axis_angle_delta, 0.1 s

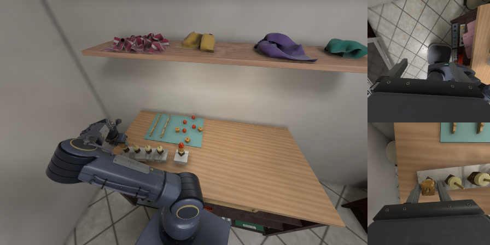R 569 -334 930, 9 -24 -97, -93 -36 0, 43. L 371 247 1285, 0 0 -100, 0 -100 0, 110. Base. Head -64 43. Camera 9 -74 1576, 32 -65 -69, -90 -44 0

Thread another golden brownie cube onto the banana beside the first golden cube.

right position: -0.6 1.5 2.3; rotation: -0.23 -0.97 -0.03 0.1
left position: 0.0 0.0 0.0; rotation: 1.00 -0.09 -0.03 0.1
base: 0.0 0.0 0.0
